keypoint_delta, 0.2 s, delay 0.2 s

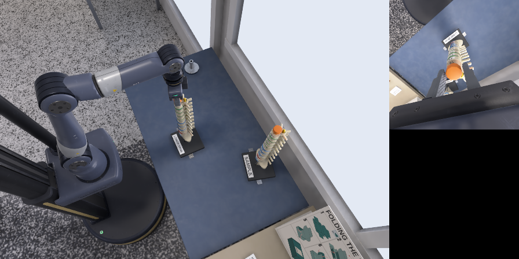R -92 837 525, 0 100 0, -9 0 100, 37. Base. Camera 1287, -3 91 42, 100 3 0

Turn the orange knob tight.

R500500499496501537504500464 B500500500
